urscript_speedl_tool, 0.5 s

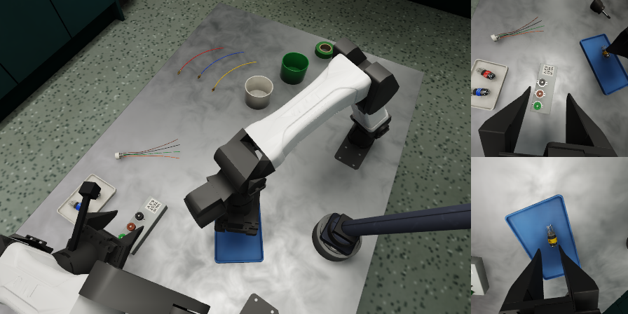R 20 643 236, 1 100 -7, 99 -2 -12, 33. L -214 595 174, 30 81 51, 87 -2 -49, 66. Camera 1546, 1 88 48, 100 -2 0

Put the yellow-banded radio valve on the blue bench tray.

speedl(in_tool([0.000, 0.008, -0.084, -0.02, 0.02, 0.00]), a=5) # right
rq_move(143) # right
speedl(in_tool([0.000, 0.000, 0.000, 0.00, 0.00, 0.00]), a=5) # left
rq_move(32) # left
